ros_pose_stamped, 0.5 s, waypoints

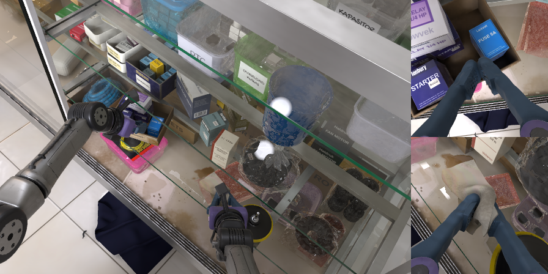R 594 74 29, 61 52 -59, 65 -76 0, 2. L 596 374 54, 64 -7 -76, 8 -98 16, 0. Camera 195 -102 906, 48 31 -82, 63 -77 8
right_pose: {position: {x: 0.5944, y: 0.0737, z: 0.0291}, orientation: {x: -0.837, y: -0.309, z: -0.422, w: 0.157}}
right_gripper: {position: 0.0023}
left_pose: {position: {x: 0.5960, y: 0.3736, z: 0.0543}, orientation: {x: 0.937, y: 0.063, z: 0.339, w: 0.061}}
left_gripper: {position: 0.0000}

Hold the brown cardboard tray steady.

right_pose: {position: {x: 0.6027, y: 0.0781, z: 0.0572}, orientation: {x: -0.824, y: -0.319, z: -0.437, w: 0.170}}
right_gripper: {position: 0.0000}
left_pose: {position: {x: 0.5959, y: 0.3735, z: 0.0532}, orientation: {x: 0.937, y: 0.063, z: 0.338, w: 0.061}}
